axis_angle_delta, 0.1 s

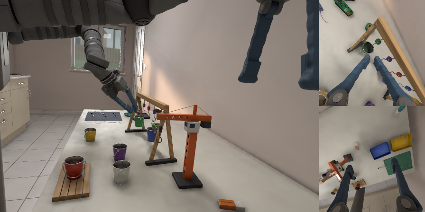R 451 -652 1120, 0 0 -100, -52 -85 0, 124. L 546 -42 939, 67 -1 -74, 43 -81 40, 13. Camera 151 -777 1114, 59 79 -18, 81 -58 8

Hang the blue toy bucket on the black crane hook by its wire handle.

right position: 0.0 0.0 0.0
left position: -0.5 -1.4 0.0; rotation: 0.52 -0.11 -0.85 11.2
